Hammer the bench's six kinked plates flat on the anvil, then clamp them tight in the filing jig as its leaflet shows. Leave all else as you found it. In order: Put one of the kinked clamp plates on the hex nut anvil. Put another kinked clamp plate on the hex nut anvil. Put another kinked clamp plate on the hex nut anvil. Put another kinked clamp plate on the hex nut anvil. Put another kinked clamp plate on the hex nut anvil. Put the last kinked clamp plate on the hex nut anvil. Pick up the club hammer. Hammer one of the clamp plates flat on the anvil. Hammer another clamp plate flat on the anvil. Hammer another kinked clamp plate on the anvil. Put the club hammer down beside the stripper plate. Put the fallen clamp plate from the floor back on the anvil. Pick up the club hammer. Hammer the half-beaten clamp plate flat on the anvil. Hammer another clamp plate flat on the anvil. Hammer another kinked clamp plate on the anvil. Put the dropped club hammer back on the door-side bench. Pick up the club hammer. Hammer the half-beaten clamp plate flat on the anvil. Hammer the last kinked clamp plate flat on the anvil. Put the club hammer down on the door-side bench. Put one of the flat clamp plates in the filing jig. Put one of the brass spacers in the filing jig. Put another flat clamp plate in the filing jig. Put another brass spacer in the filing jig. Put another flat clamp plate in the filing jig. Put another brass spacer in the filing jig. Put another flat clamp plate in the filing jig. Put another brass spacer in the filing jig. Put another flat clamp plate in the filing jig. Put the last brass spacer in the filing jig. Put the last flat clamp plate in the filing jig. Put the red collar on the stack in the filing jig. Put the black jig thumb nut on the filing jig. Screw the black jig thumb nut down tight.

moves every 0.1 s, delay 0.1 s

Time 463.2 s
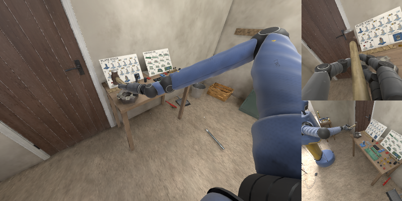C538 R452588405426524563566543562005t500492673i515529680m485509676e618517367 E486538

Re506513502
Re507512502
R497492497e507514503
Re507516503
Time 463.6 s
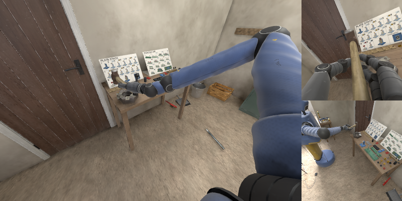C538 R452587405426524563566543561005t500492673i515529680m485509676e618516366 E486538

Re508515502
R496499494504500502500e503516505
R491508486503499501500e496516509
R486517478502499499500e486515512
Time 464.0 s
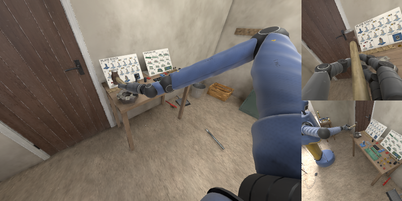C538 R451590403426525562566543561005t500492673i515529680m485509676e616517367 E486538

R484522474501499497500e480513514
R484525473501499497500e478515515
R485525476501499498500e481520516
R489527482502500499500e487531515
